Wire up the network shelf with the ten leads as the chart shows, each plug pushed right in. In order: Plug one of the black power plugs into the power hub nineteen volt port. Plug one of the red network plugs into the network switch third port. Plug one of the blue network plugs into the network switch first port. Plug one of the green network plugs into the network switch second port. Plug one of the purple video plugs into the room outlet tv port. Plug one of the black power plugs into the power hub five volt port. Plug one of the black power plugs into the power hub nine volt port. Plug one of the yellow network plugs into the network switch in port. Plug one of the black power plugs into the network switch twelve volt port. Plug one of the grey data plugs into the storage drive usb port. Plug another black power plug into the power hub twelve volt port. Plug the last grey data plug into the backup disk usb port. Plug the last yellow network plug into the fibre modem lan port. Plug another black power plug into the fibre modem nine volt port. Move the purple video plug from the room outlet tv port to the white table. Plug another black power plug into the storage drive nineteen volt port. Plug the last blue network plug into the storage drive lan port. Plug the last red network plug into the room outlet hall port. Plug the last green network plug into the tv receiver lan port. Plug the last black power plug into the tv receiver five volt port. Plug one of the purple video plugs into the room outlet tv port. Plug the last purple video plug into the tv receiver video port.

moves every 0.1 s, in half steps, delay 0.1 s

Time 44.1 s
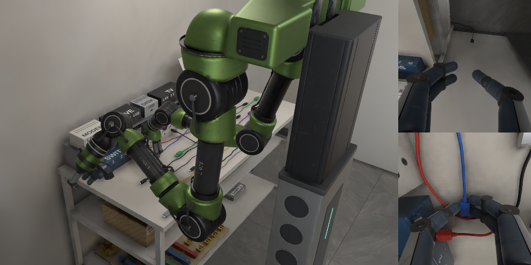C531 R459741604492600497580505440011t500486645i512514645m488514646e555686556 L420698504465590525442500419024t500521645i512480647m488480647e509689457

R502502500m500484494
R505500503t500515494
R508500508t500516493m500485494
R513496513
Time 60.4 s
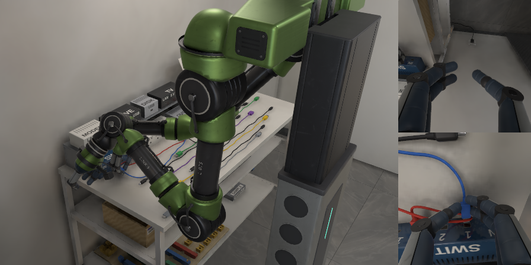C531 R436738577488599505441497419008t500487644i512509646m488514646e518669551 L419698504465590525442500419024t500521645i512480647m488480647e509689457

R490500508
R490500510
R490498510
R490498510
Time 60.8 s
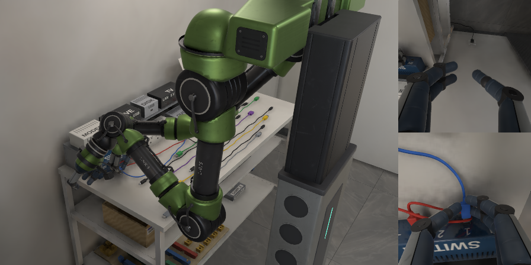C531 R434738578487599506441497419008t500487644i512509646m488514646e517668552 L419698504465590525442500419024t500521645i512480647m488480647e509689457

R490498510
R487496511
R485496513
R482496514
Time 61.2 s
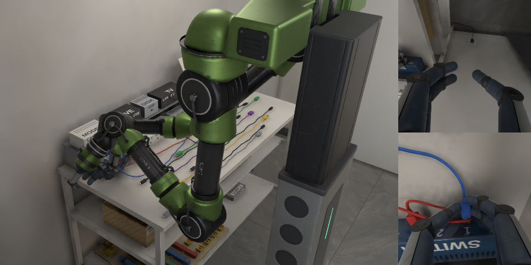C531 R433738579487599505442497419008t500487644i512509646m488514646e514666552 L420698503465590525442500419024t500521645i512480647m488480647e509689457

R480496516
R478496517
R477496519
R502500502500500502500
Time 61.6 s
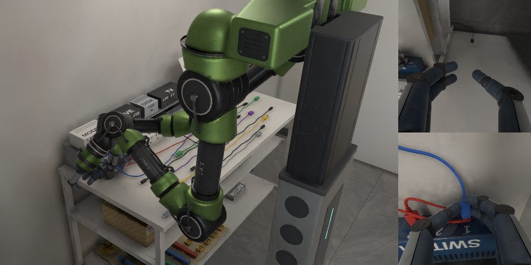C531 R433739579488599505442497419008t500487644i512509646m488514646e512664553 L420698503465590525442500419024t500521645i512480647m488480647e509689458

R502498500502500502500
hold
hold
R500498502
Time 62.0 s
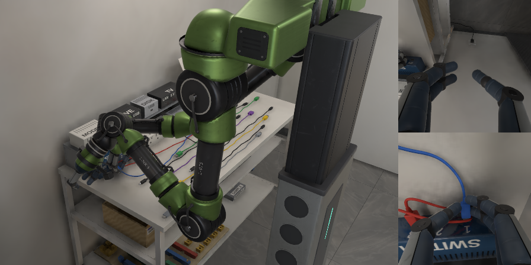C531 R433739579488599505442497419008t500487644i512509646m488514646e514666553 L419698504465590525442500419024t500521645i512480647m488480647e509689458

hold
R500498502502502502500
R502496500
R507496497
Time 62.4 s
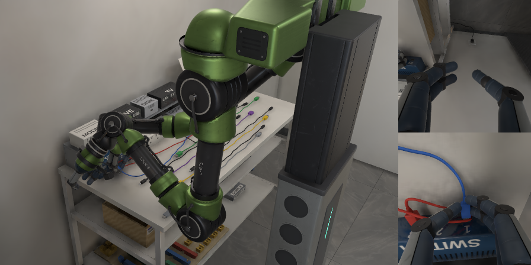C531 R433738579487599505442497419008t500487644i512509646m488514646e514666552 L419698504465590525442500419024t500521645i512480647m488480647e509689458

R514498493
R520498486
R524500483
R527498481
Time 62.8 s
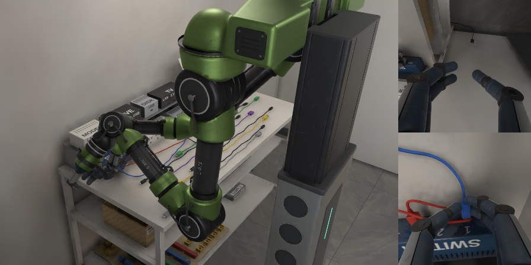C531 R435738578487599506441497419008t500487644i512509646m488514647e517669551 L419698504466590525442500419024t500521645i512480647m488480647e509689457

R519496488
R512498492
hold
hold
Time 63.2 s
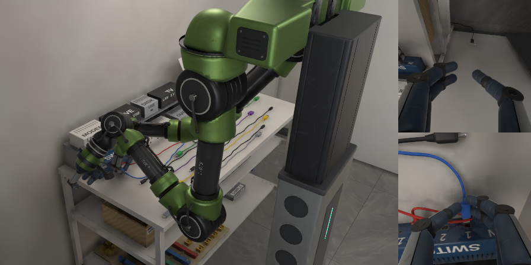C531 R437738576487599506441497419008t500487644i512509646m488514647e520670551 L420698504465590525442500419024t500521645i512480647m488480647e509689457

hold
R504498499
hold
hold
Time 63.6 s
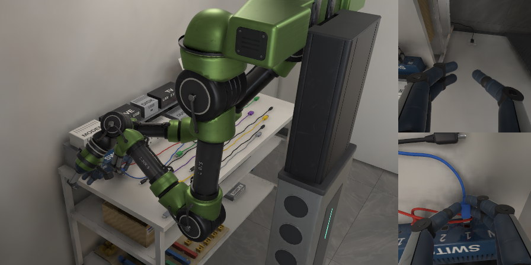C531 R437738576487599506441497419008t500487644i512509646m488514647e520670551 L419698504465590525442500419024t500521645i512480647m488480647e509689457

R504498499497506503500
R507496495492514506500
R512494492487526511500
R517490489482536516500
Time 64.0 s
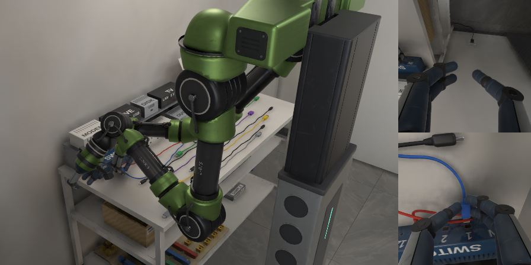C531 R438738576484599504437493423008t500487644i512509646m488514647e521671551 L419698504465590525442500419024t500521645i512480647m488480647e509689457

R519488490477544519500
R521488488475548521500
R522488486475550521500
R522488485475550521500
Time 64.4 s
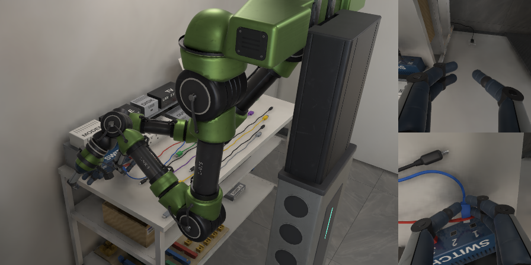C531 R440736574474596497422477443008t500487644i512509646m488514647e527675553 L419698504465590525442500419024t500521645i512480647m488480647e509689457

R522488485472550522500
R523488481472550522500
R523488479472550522500
R524486477475548521500
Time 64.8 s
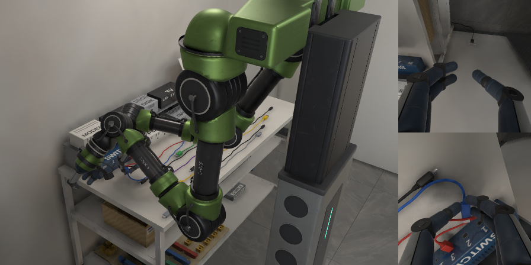C531 R443735571461592492413460470008t500487644i512509646m488514647e535679553 L419698504465590525442500419024t500521645i512480647m488480647e509689457

R522488476475546519500
R519488478478540517500
R517492481483532512500
R513494487488522509500
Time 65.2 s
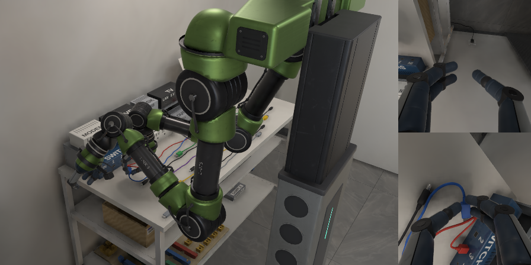C531 R446733567451586492413450495008t500487644i512509646m488514647e543683553 L419698504465590525442500419024t500521645i512480647m488480647e509689457

R508496492
hold
R502498498498502502500
hold
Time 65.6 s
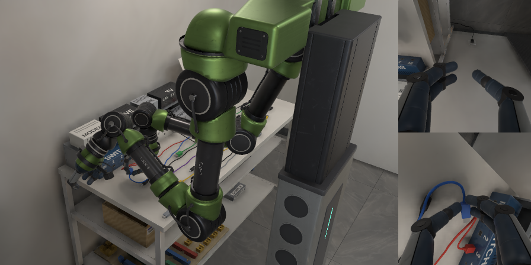C531 R447732566448585492414448502008t500487644i512509646m488514647e545683552 L419698504465590525442500419024t500521645i512480647m488480647e509689457

hold
hold
hold
R502498498
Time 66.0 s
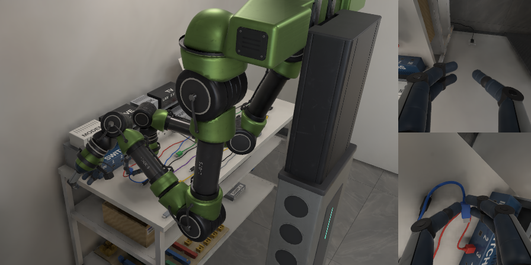C531 R447732566448585491415448502008t500487644i512509646m488514647e545683553 L419698504465590525442500419024t500521645i512480647m488480647e509689457

hold
R502498498502498500500
R500496502505490497500
R497496505508478492500
R491496510516460485500
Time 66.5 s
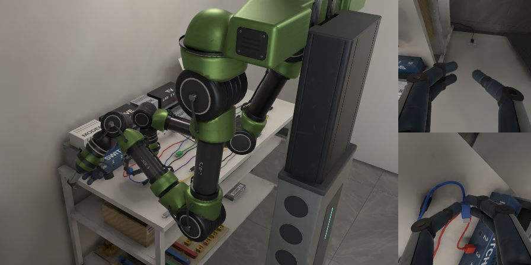C531 R447732566449585491414449499008t500487644i512509646m488514647e544683553 L420698504465590525442500419024t500521645i512480647m488480647e509689457

R490498516523444481500
R485500521526432475500
R484502523527426471500
R480502524524424465500
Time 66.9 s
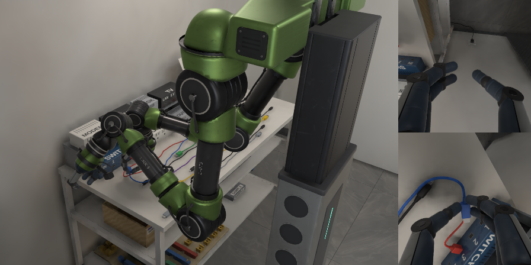C531 R445732568459590488414457473008t500487644i512509646m488514647e538680553 L419698504465590525442500419024t500521645i512480647m488480647e509689457

R478506526521426462500
R471512528519430463500
R467520529518438467500
R469520528516450477500
